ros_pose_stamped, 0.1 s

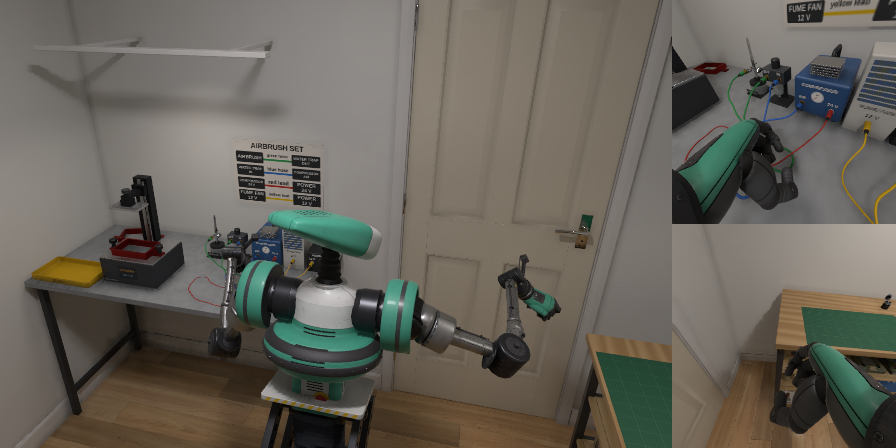R 519 -637 97, 49 -13 -86, -25 -97 0, 14, tips 17 27 106, 17 67 108, 7 44 74, -10 41 66, -22 40 59. L 533 451 79, 38 -34 -86, -65 -76 2, 14, tips 17 -27 107, 17 -67 108, 6 -43 74, -10 -40 66, -22 -39 59. Base. Camera -1055 -327 1097, 87 24 -42, 26 -96 0
right_pose: {position: {x: 0.5187, y: -0.6372, z: 0.0967}, orientation: {x: 0.957, y: -0.122, z: 0.262, w: 0.032}}
right_gripper: {position: 0.0139}
right_thumb: {thumb_x: 0.0175, thumb_y: 0.0266, thumb_z: 0.1064}
right_index: {index_x: 0.0173, index_y: 0.0671, index_z: 0.1076}
right_middle: {middle_x: 0.0066, middle_y: 0.0440, middle_z: 0.0739}
right_ring: {ring_x: -0.0096, ring_y: 0.0406, ring_z: 0.0663}
right_little: {little_x: -0.0215, little_y: 0.0395, little_z: 0.0594}
left_pose: {position: {x: 0.5333, y: 0.4509, z: 0.0791}, orientation: {x: 0.906, y: -0.329, z: 0.248, w: 0.099}}
left_gripper: {position: 0.0137}
left_thumb: {thumb_x: 0.0174, thumb_y: -0.0266, thumb_z: 0.1067}
left_index: {index_x: 0.0171, index_y: -0.0673, index_z: 0.1081}
left_middle: {middle_x: 0.0064, middle_y: -0.0435, middle_z: 0.0737}
left_ring: {ring_x: -0.0098, ring_y: -0.0404, ring_z: 0.0657}
left_little: {little_x: -0.0217, little_y: -0.0392, little_z: 0.0595}
base: {forward: 0.0000, left: 0.0000, turn_left: 0.000}

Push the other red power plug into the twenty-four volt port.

right_pose: {position: {x: 0.5186, y: -0.6373, z: 0.0966}, orientation: {x: 0.957, y: -0.123, z: 0.262, w: 0.033}}
right_gripper: {position: 0.0138}
right_thumb: {thumb_x: 0.0174, thumb_y: 0.0261, thumb_z: 0.1070}
right_index: {index_x: 0.0172, index_y: 0.0679, index_z: 0.1084}
right_middle: {middle_x: 0.0066, middle_y: 0.0439, middle_z: 0.0733}
right_ring: {ring_x: -0.0096, ring_y: 0.0406, ring_z: 0.0658}
right_little: {little_x: -0.0216, little_y: 0.0396, little_z: 0.0592}
left_pose: {position: {x: 0.5040, y: 0.4567, z: 0.0799}, orientation: {x: 0.874, y: -0.404, z: 0.241, w: 0.124}}
left_thumb: {thumb_x: 0.0167, thumb_y: -0.0271, thumb_z: 0.1068}
left_index: {index_x: 0.0171, index_y: -0.0679, index_z: 0.1082}
left_middle: {middle_x: 0.0064, middle_y: -0.0434, middle_z: 0.0731}
left_ring: {ring_x: -0.0098, ring_y: -0.0405, ring_z: 0.0658}
left_little: {little_x: -0.0214, little_y: -0.0394, little_z: 0.0589}
